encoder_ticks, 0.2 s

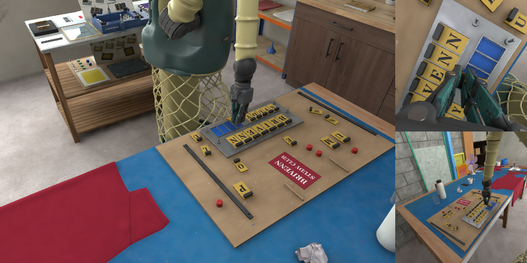R joints 146 -2 -14 135 22 -10 64, 524 -334 80, 4 -11 -99, -99 9 -5, 11. Torso joints 605. Base. Camera 1056 -1213 845, -50 58 -64, 76 65 0
3711,2026,1892,3580,2294,1937,2777,11,605,0,0,2048

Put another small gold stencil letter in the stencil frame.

3702,1991,1903,3579,2360,1921,2850,0,605,0,0,2048
